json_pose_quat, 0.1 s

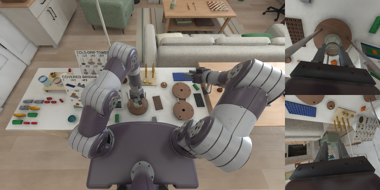R 454 -288 1035, 66 39 -64, -50 87 1, 32. L 379 38 816, -1 0 -100, -11 99 0, 44. Base. Head 0 62. Camera 6 -2 1603, 47 0 -88, 0 -100 0
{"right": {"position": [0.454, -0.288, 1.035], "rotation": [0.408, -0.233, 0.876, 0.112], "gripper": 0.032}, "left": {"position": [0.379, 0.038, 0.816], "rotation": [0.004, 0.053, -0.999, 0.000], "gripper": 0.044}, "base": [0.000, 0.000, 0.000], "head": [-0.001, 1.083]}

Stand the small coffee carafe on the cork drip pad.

{"right": {"position": [0.455, -0.288, 1.035]}, "left": {"position": [0.379, 0.038, 0.813], "rotation": [0.005, 0.053, -0.999, 0.000], "gripper": 0.058}}
